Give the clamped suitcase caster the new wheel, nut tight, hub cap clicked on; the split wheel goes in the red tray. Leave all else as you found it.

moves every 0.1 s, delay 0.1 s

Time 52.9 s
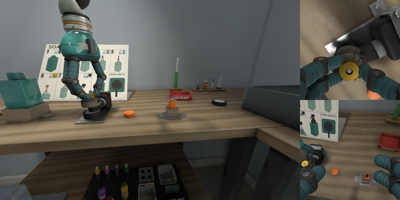C517 R509463307477564573596500530062t500460645i512539646m488539646e586463276 L458517322500600501536499593017t500518645i512484647m488484647e390442296 E524517

L499500499500448499500t500486494m500512495
L499500499500447499500t500484494i500512496m500513495
L499500499500448499500t500482493i500512495m500514495e499503500
L499500500500448499500
L499500499500448499500
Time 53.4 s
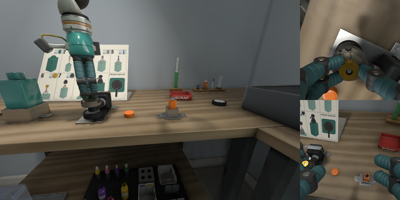C517 R509463307477564573595500530062t500460645i512539646m488539646e586463276 L457517322500600501443500582016t500518646i512485646m488485646e390442296 E524517

L499500499500447499500m500514494
L499500499500447499500
L499500499500448499500
L499499499500448499500
L500500499500447499500
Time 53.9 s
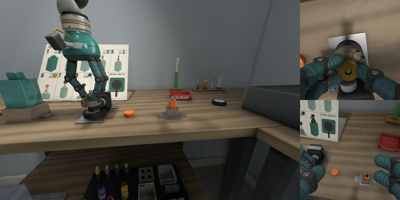C517 R509462307477564573596500530062t500460645i512539646m488539646e586463276 L457517322500600501400500499016t500517645i512484646m488484647e389442295 E524517

L500500499500448499500
L500499500500448499500e499504501
L500500500500448499500
L500500500500448499500
L500499500500447499500
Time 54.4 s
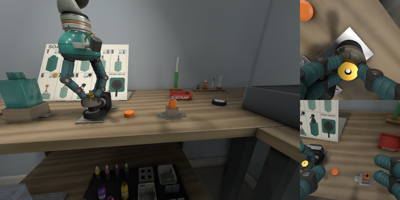C517 R509462307477564573595500530062t500460645i512539646m488539646e586463276 L457517322500600500437500422016t500516645i512484646m488484646e389443296 E524517

L500499500500447499500
L500500500501448499500
L499500500501448499500
L499499500500447499500
L499499501500447499500
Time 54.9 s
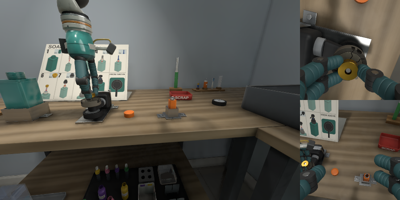C517 R509462307477564573595500530062t500460645i512539646m488539646e586463276 L458517322500600501529500404016t500516645i512484646m488484646e390442296 E524517

L499500501500447500500
L499499500500448500500
L499499500500451499500
L499499500500469499500
L499498500500489500500
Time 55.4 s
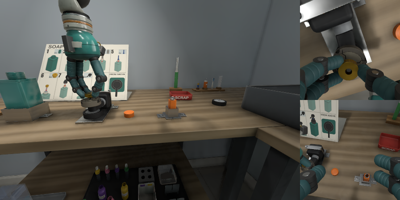C517 R509462307477564573595500530062t500460645i512539646m488539646e586463276 L458517322500600500598500479016t500517646i512484646m488484646e390441296 E524517

hold
hold
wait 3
R490507502500497500500 L499492499
R480516505500494500500 L499484499
R471525507500492500500 L499481501
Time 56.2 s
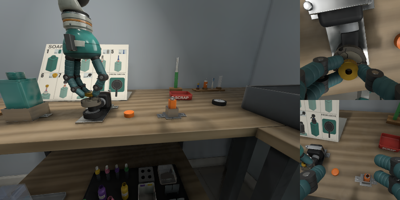C517 R507463308476564573595500531062t500460645i512539646m488539646e585464276 L458515322500600500599500489016t500517646i512484646m488484646e390441295 E524517

R465531508500491500500 L500482503501500499500
R463535509500491500500 L500482505505500497500
R463536509500491500500e483521504 L499481508509499495500
R463537509500491500500e484520503 L498478513512499493500
R463538509500491500500e483522501 L497475518514499492500
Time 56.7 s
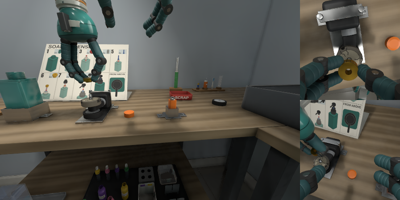C517 R489480312465565568589500546062t500460645i512539646m488539646e577475279 L457505324504600507599496489016t500517646i512484646m488484646e386442292 E524517

R464539508500492500500e483523500 L497474522515498491500
R465539508500492501500e483523499 L498475524515498490500
R468539508501491501500e486523498 L497478524515499490500
R471535507501491501500e488520498 L497478524516499490500
R478528505501494501500e490515498 L497480524516498490500e488510487
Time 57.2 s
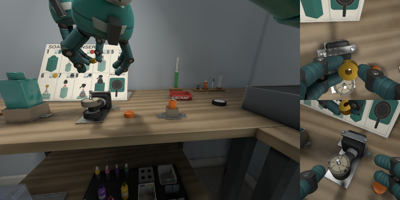C517 R469501316454564561580500560062t500460645i512539646m488539646e567487279 L456492337520592534598482489016t500517646i512484646m488484646e378448285 E524517

R485519503501496500500 L497481523515498490500
R493509501500497500500 L497483520514499491500
R498503501 L498485517513499491500
L499489512511499493500
L499493508508500495500
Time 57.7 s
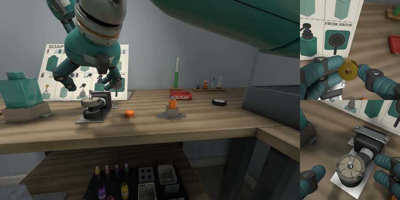C517 R462510317449564558575500566062t500460645i512539646m488539646e564491278 L455482348533576557594470486016t500517646i512484646m488484646e372454279 E524517

L500497504
hold
hold
hold
R497509503
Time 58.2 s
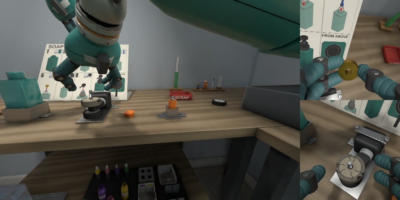C517 R462510317449564558575500566062t500460645i512539646m488539646e564491278 L455480351537568563592466483016t500517646i512484646m488484646e371456278 E524517

R494518507
R493522508
R494520507
R496517505
R498514503e499505498
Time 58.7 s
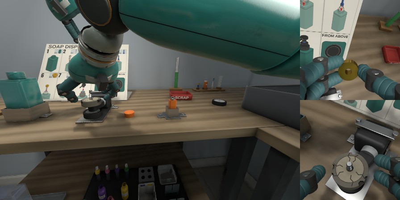C517 R459519321449564558575500566062t500460645i512539646m488539646e562496277 L455480351537568563592466484016t500517646i512484646m488484646e371456278 E524517

R499508502e500501499
hold
Lt500483492i500512496m500515494
Rt500504500i500496500m500496500
Rt500512500i500488500m500488500
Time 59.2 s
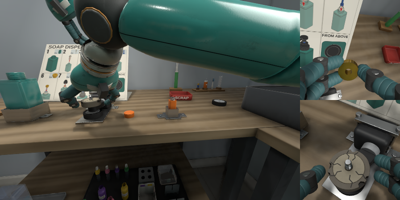C517 R458522321449564558575500566062t500460645i512539646m488539646e561497276 L455480351537568563592466484016t500517646i512484646m488484646e371456277 E524517

Rt500502500i500498500m500498500
Rt500507499i500495499m500495499
R500500500t500512497i500492498m500492498
Rt500518496i500486498m500486498
Ri500488498m500488498
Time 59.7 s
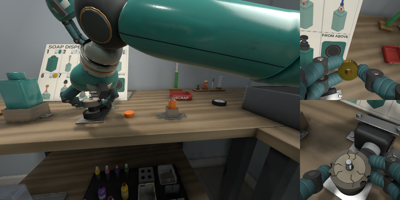C517 R458522321449564558575500566046t500468645i512531646m488531646e561497276 L455480351537568563592466484016t500516645i512484646m488484646e371456277 E524517

Rt500516496i500487498m500488498
hold
hold
R500492500
R500485500
R500481501
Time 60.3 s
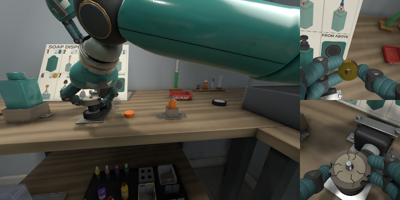C517 R458520321449564558575500566045t500469645i512530646m488530646e561497277 L455480351537568563592466484016t500516645i512484646m488484646e371456277 E524517

R502481502
R505482506500501500500e503486505
R511483513499502499500
R519485522497502498500
R528486531496502498500
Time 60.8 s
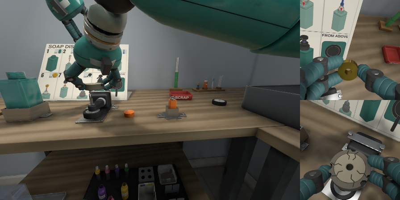C517 R460511324451565558576500565045t500469645i512530646m488530646e562490279 L455480351537568563592466484016t500516645i512484646m488484646e371456278 E524517

R534488535496502498500e517484501
R538491537496503498500e517484501 L500500500
R540493536496503498500e516487500
R541495535496503497500e514489499
R542497535496503497500e512490499
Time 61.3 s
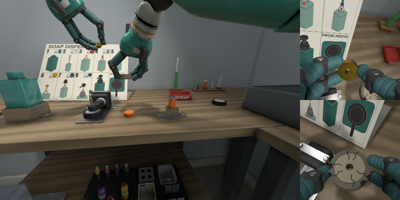C517 R479506343456571555579501561045t500469645i512530646m488530646e570482280 L455480351537568563592466484016t500516645i512484646m488484646e371456278 E524517

R542499534496503498500e510492499
R543501533497503498500e508493499
R544502532497503497500e506492499
R544505531497503497500
R545507530497503497500
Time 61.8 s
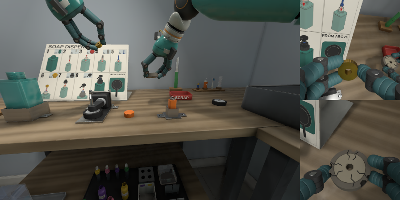C517 R504506363464578552583501556045t500469645i512530646m488530646e575478279 L455480351537568563592466484016t500516645i512484646m488484646e371456278 E524517

R545508529497503497500
R545510527496503497500
R543513524496503497500
R539514520497503497500
R532512515498503498500
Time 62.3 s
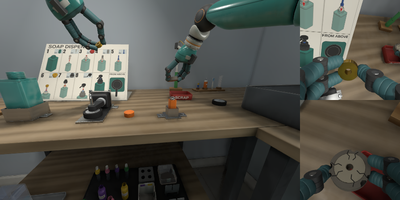C517 R526511377470582548585501552045t500469645i512530646m488530646e572474280 L455479351537568563592466484016t500516645i512484646m488484646e371456278 E524517

R521509510498503498500
R511505505
R503501502
hold
hold
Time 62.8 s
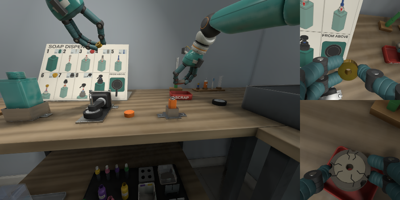C517 R537515382474585546587500549045t500469645i512530646m488530646e566472282 L455480351537568563592466484016t500516645i512484646m488484646e371456278 E524517

R500508498
R500516495
R500519496
R500516498500499500500
R499515498
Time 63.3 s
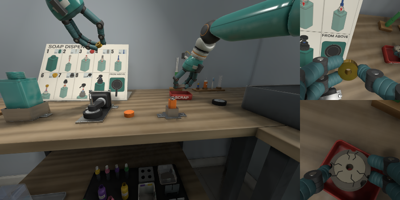C517 R537521381474585547587500549045t500469645i512530646m488530646e569476281 L455480351537568563592466483016t500516645i512484646m488484646e371456278 E524517

R500515499
R500513500
R500511500t500512498i500491498m500491498
R500507500t500504499i500497499m500497499
R500503500t500499500i500501500m500501500
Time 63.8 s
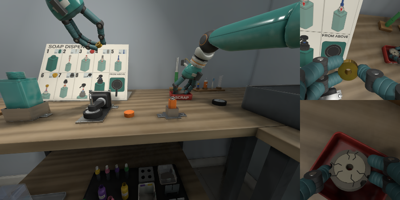C517 R536528381474585546587500550045t500468645i512530646m488530646e568480280 L455480351537568563592466484016t500516645i512484646m488484646e371456278 E524517

Rt500498500i500502500m500502500
Rt500497500i500503500m500503500
Rm500503500
hold
Rm500503500
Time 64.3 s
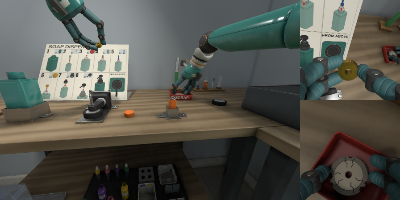C517 R536528381474585546587499550051t500465645i512533646m488532646e568480280 L455480351537568563592466483016t500516645i512484646m488484646e371456278 E524517

Rm500504500
hold
Rm500504501
Rm500504501
Rm500504501
R502500500m500504500
R502492500
R502482500
R500475500i500501500m500501500
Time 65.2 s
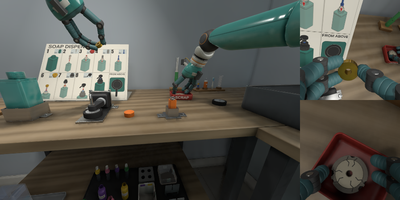C517 R537526381474585546587499550054t500465645i512534646m488536646e568480280 L455480351537568563592466484016t500516645i512484646m488484646e371456278 E524517

R501476499500501501500m500499500e505484502
R504482497500505499500e511489499
R509489495500509498500t500495500i500505500m500503500
R514495492501513497500i500505500
R518496489501515496500
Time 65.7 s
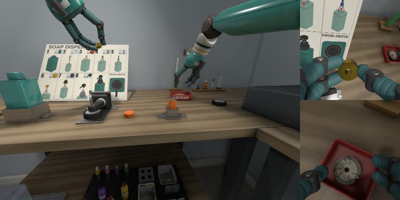C517 R540517379480585549591498541058t500462645i512536646m488537646e573475280 L455480351537568563592466483016t500516645i512484646m488484646e371456277 E524517

R520498485502516497500
R521497484503517497500
R522499483503517497500
R521499482503516497500
R521501481504516497500
